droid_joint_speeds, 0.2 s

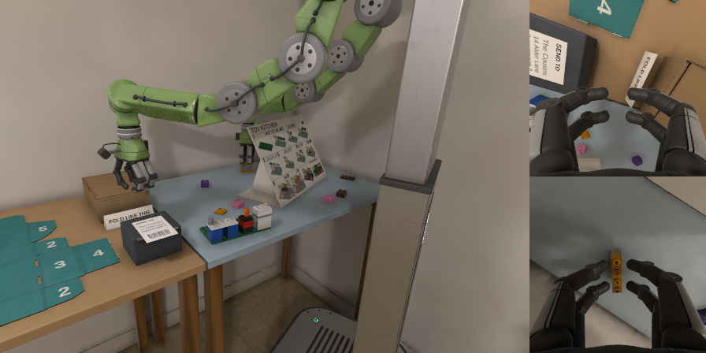R joints 6 32 4 44 152 95 29, 590 -249 44, 0 1 -100, -44 90 1, 24, tips 18 -20 147, 18 21 146, -18 20 147, -18 -20 147. L joints 20 15 29 52 140 118 -62, 542 365 123, -1 0 -100, 100 -4 -1, 23, tips 19 19 130, 18 -20 130, -18 -19 131, -18 19 131. Torso joints 839. Base. Camera -192 875 467, 49 -80 -34, -85 -53 3

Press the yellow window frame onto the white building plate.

[0.00, -0.01, -0.01, 0.01, 0.01, -0.05, 0.02, 0.87, 0.000, 0.010, 0.000, 0.000, -0.010, 0.000, 0.000, -0.010, 0.000, 0.000, 0.010, 0.000, 0.00, 0.00, 0.00, 0.00, 0.00, 0.00, 0.00, 0.82, 0.000, 0.000, 0.000, 0.000, 0.000, 0.000, 0.000, 0.000, 0.000, 0.000, 0.000, 0.000, 0.000, 0.000, 0.000, 0.00]
